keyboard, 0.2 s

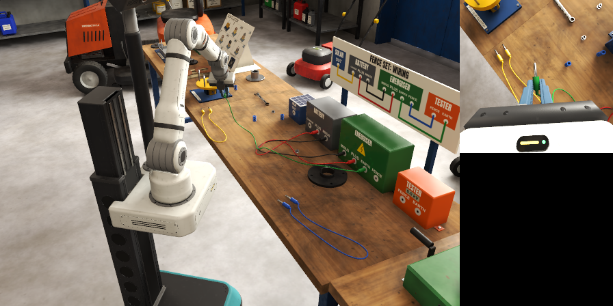R -58 786 1791, 9 90 42, 98 0 -21, 13. Base. Camera 1801, -2 53 85, 100 5 0

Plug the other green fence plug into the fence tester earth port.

> d28 f4 s47 e3 x12
